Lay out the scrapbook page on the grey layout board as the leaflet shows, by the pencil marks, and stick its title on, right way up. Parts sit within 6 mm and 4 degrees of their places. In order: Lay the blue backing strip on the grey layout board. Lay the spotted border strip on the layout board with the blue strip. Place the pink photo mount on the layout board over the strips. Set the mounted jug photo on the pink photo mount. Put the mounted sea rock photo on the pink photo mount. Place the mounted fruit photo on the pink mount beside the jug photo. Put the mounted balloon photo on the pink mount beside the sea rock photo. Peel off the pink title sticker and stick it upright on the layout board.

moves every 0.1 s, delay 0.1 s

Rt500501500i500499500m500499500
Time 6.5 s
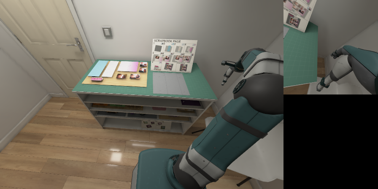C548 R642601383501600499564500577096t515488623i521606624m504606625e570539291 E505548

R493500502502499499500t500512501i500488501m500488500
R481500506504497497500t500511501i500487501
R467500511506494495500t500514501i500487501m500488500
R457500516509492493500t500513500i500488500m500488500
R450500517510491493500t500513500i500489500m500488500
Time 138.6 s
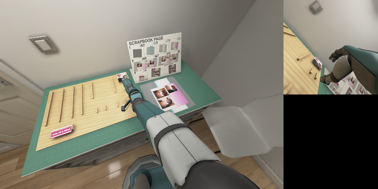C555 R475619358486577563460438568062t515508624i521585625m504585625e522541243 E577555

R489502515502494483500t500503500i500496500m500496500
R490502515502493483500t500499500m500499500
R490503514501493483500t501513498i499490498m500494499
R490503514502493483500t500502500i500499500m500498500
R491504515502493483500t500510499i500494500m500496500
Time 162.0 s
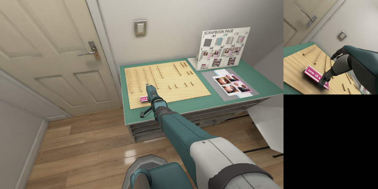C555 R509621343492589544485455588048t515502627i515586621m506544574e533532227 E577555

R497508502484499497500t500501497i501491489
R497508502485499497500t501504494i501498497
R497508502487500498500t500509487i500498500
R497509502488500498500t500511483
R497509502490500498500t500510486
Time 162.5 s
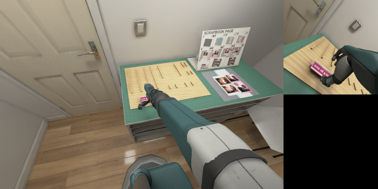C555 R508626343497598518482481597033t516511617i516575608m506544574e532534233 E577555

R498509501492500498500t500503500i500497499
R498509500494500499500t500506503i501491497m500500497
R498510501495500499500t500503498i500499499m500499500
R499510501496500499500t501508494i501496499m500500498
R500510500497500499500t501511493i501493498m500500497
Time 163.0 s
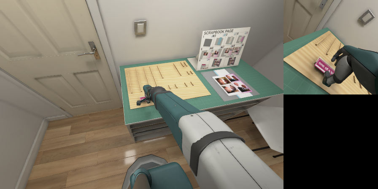C555 R507632343499600505482495598021t516521609i517570606m506543573e531536238 E577555

R500509500t500498499i499504501m500500501
R500508500499500500500
R500507500m500500503
R500507500
R500507500
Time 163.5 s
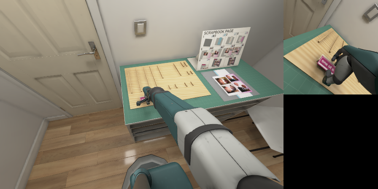C555 R507636343499600502481498598023t516521606i517573607m506543574e530538240 E577555

R500506500
hold
R500503499i500501501
hold
Ri499501502
Rt501504500i500496502
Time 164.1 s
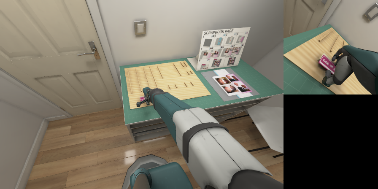C555 R507638343499600503482497598024t516520607i517574606m506543574e530538241 E577555

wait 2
Rt500499500i500500501
Rt500501499i500499500m500500499
Rt500503499i500498499m500500497
Ri500497500
Rm500500497
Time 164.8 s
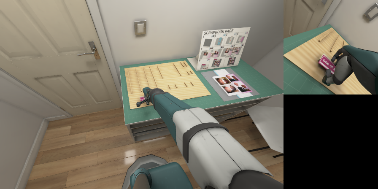C555 R507638343499600503482497598019t516523606i517570606m506544572e530538241 E577555

Rt500503500m500500497
Rt501503500i500498501m500500497
Ri500498500m500500497
R500503501
Rm500501498
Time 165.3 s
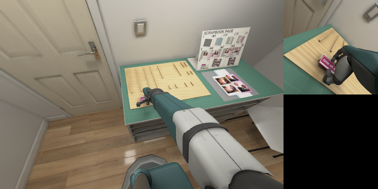C555 R507638343499600503482497598018t516523606i517570606m506544567e530538241 E577555

R500503502
hold
R500503503
hold
R500502502t500504499i500498500
hold
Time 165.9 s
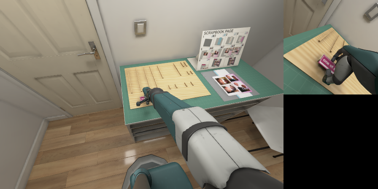C555 R506638344499600503481497598019t517523606i517569606m506545566e530538242 E577555

hold
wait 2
R500502501498500499500
R500501501497500499500
R500501501496500499500
R500501501496500499500
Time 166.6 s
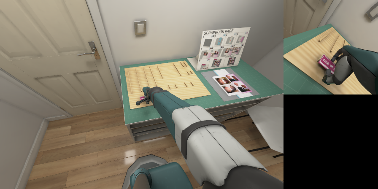C555 R506637344500600501481499598019t517523607i517569606m506545566e530539242 E577555

R501500500i500497500m500500498
hold
R501500500501500500500t500505498i501496500m500500498
R500499500
R500497500502500501500
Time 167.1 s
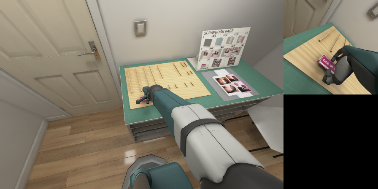C555 R507637344500600498481502598018t517523607i517569607m506545565e530539243 E577555

R500495500503500501500
R501490500503500500500t500505498i500495498m500500499
R500486502502500500500
R499483508t500504499i500496498
R499484514i501496499m500500501
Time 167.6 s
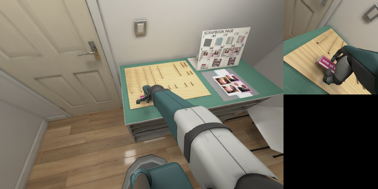C555 R506632345500600502481498598018t516524606i517569608m506545563e530538240 E577555

R499487519
R498490521m500500502
R498493521500501500500
R498495522
R498497523
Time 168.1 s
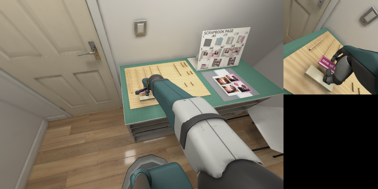C555 R506626355500600502482498598018t516524606i517569608m506545565e529542247 E577555

R498499522
R498499521
R499499519
R500500511
R500500504
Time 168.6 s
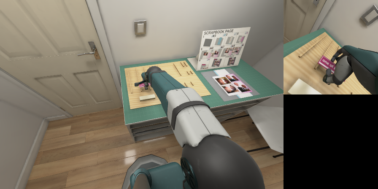C555 R505626365500600502482498598018t516524606i517569608m506545565e528547254 E577555

hold
hold
hold
B506500500
B517500500
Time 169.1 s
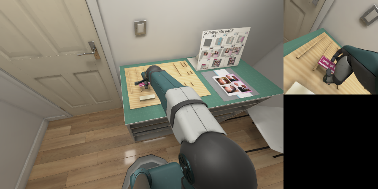C555 R505626367500600502482498598018t516524606i517569608m506545565e529547255 E577555

B529500500
B540500500
B550500501
B557500501
B562500501
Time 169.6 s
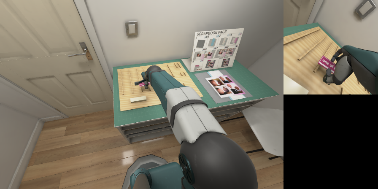C555 R505626367500600502482498598018t516524606i517569608m506545565e528547255 E577555

B566500501
B567500502
B564500502
B560500502
B554500501
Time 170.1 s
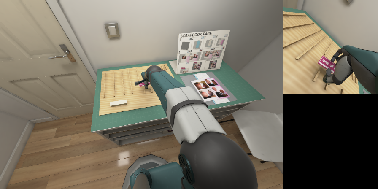C555 R505626366500600502482498598018t516524606i517569608m506545565e525547254 E577555

B546500501
B536500501
B524500501
B512500500
Rt500503500i500496498m500500501 B507500500
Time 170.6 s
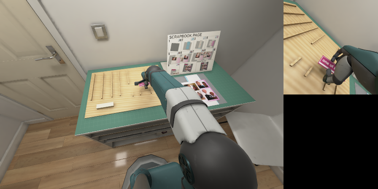C555 R504626366500600502482498598018t516524606i517569608m506545565e527547254 E577555

B512500500
B524500501
B537500501
B547500501
B555500501
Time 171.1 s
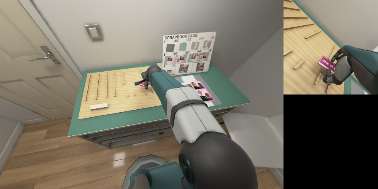C555 R505626367500600502482498598018t516524607i517569607m506545566e526547254 E577555

B561500501
B565500502
B566500502
B565500502
B562500502
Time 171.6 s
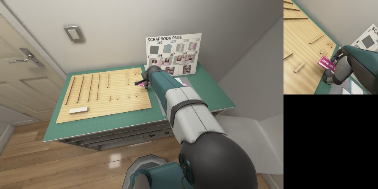C555 R505626367500600502482498598018t516524607i517569607m506545566e525547254 E577555

B556500501
B549500501
B540500501
B529500501
B517500500
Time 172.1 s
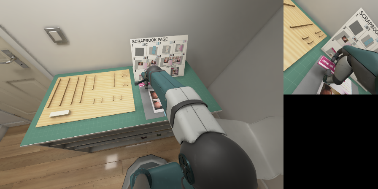C555 R504626366500600502482498598018t516524607i517569607m506545566e526547254 E577555

hold
hold
hold
hold
R499505506
